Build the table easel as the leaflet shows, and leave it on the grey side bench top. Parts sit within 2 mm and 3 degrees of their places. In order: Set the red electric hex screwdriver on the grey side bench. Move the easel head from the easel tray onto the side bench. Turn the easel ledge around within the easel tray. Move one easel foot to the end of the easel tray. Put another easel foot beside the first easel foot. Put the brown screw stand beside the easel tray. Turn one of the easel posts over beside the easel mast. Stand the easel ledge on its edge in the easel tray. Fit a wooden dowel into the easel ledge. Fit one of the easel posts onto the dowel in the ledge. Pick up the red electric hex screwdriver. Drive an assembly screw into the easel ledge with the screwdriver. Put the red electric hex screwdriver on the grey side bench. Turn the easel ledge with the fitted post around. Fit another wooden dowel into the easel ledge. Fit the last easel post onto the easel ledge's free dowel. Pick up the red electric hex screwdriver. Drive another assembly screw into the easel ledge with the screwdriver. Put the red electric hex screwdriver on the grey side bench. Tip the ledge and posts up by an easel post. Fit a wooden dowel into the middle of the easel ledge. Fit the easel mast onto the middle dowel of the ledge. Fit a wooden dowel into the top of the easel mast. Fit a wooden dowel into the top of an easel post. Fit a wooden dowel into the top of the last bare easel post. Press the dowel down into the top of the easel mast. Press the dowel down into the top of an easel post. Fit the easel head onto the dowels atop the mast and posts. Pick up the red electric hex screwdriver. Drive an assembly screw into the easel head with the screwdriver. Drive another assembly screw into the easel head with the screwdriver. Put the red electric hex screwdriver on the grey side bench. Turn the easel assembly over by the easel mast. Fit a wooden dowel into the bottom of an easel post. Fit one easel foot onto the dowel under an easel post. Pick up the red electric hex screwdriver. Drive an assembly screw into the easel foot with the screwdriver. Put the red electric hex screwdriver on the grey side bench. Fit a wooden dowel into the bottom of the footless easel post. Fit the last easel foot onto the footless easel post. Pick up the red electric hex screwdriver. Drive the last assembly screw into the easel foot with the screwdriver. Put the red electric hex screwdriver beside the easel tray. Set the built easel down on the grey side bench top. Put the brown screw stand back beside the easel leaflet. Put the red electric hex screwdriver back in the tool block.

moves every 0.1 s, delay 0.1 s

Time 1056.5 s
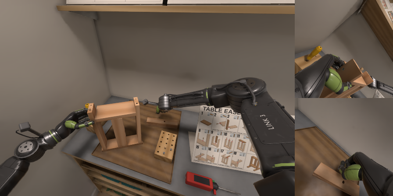C538 R518639383496600503516498599000t535565602i520542564m505540564r490538559l478537555e573554319 L439596340598500521521502402053t516486624i520418625m504418625r488418622l473423609e384607231 E487538

hold
hold
Rt499499501i500499502m500500501
Rt499488511i499492522m500498513r500499502l500499501 Lt503448479i500531493
Rt495467522i501511551m499510541r500497525l502496513
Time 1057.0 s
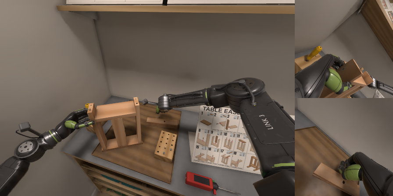C538 R518639383496600502517498599000t535561606i520537570m505539568r490538559l478537555e573554319 L439596340598500521521502402053t516486624i520418625m504418625r488418622l473423609e384607231 E487538

R501499499t491442521i502549558m499541556r498526557l500506539
Rt484445510i503569535m498564543r497560557l496540551
Rt488463500i500549506m500552518r498569531l494571529
Rt490478495i499521496l495554507
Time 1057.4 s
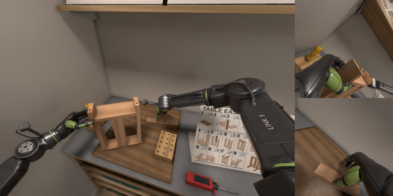C538 R518639383496600502517498599083t521499626i522599626m504596626r487590624l476576610e573554319 L439596340598500521521502402053t516486624i520418625m504418625r488418622l473423609e384607231 E487538

Ri499507498m500510499
Rr500505499l499508496
hold
hold
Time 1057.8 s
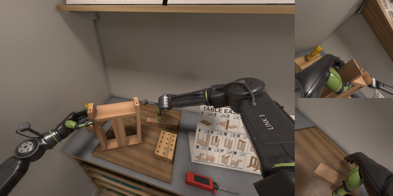C538 R518639383496600502517498599096t516488623i521606624m504606625r488607622l472602603e573554319 L439596340598500521521502402053t516486624i520418625m504418625r488418622l473423609e384607231 E487538

hold
hold
hold
hold
hold
hold
hold
hold
hold
hold
hold
hold
hold
hold
hold
hold
hold
hold
hold
hold
hold
hold
hold
Lt503448479i500530493r499508499
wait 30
R501500498t499511502i500495501m500494500r500494500l500495503
R501502497t499518502i500488501m500488500r500488500l500490505
R502503497t500516501i500486500m500488500r500489500l500490505 Lt502449479r501509498
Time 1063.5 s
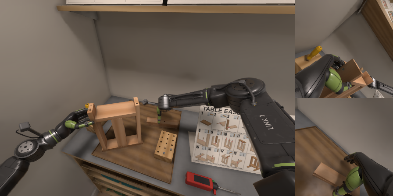C538 R518640382496600503517498599086t515498624i521599626m504600625r488600622l472597606e573554319 L439596340598500521521502402053t515486624i521418625m504418625r487418622l473423609e384607231 E487538

R502503497t500511500i500489500m500488500r500489500l500489503
R501503497501499500500t500510500i500488500m500488500r500489500l500489502
R501502497t500507500i500494500m500488500r500489500l500494500e504506499
R502502497t500505500i500495500m500495500r500496500l500497500e504507499
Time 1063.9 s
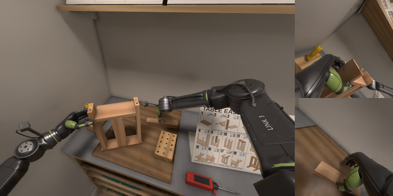C538 R519641381496600503516497599057t515512625i521583625m504584625r488585622l472583609e574556319 L439596340598500521521501402053t515486624i521418625m504418625r488418621l473423609e384607231 E487538

R502502497t500499500i500499500m500501500r500495500e503509499
R501502497t501510499i500494500m500498500e501507500
R501503497t500501500i500497500
R501502497t501515498i500492499m500494499
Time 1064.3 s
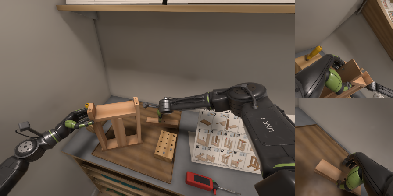C538 R519642381496600503516497599047t516518624i521579625m504581625r488581622l472583609e575558318 L439596340598500521521501402053t515486624i521418625m504418625r488418621l473423609e383607231 E487538

R501502497t499496500i500501500m500499500
R502503497501500499500
R502503497
R501503498t500497500
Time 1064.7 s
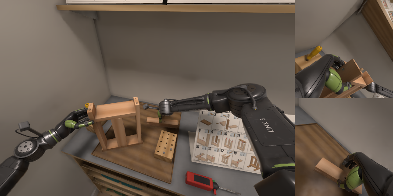C538 R519644380497600504516496599050t515515624i521580625m504580625r488580622l472583609e575559318 L439596340598500521521501402053t515486624i521418625m504418625r488418621l473423609e383607231 E487538

R501503499
R500504498
R500505498
R501509499
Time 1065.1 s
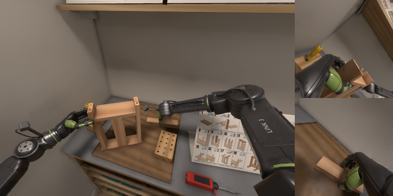C538 R519646379497600504516496599051t515514624i521580625m504580625r488580622l472583609e575560318 L439596340598500521521501402053t515486624i521418625m504418625r488418621l473423609e383607231 E487538

R501512499
R501510499
R500506499
R500502499
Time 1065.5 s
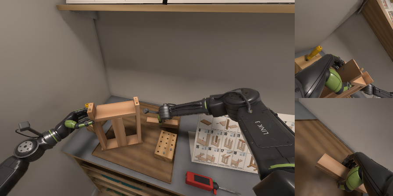C538 R520650379497600504516496599051t515514624i521580625m504580625r488580622l472583609e574563318 L439596340598500521521501402053t515486624i521418625m504418625r488418621l473423609e383607231 E487538

hold
hold
Rt500505500i500495500m500495500r500495500l500496500
hold
Rt500505500i500495500m500495500r500495500l500496500
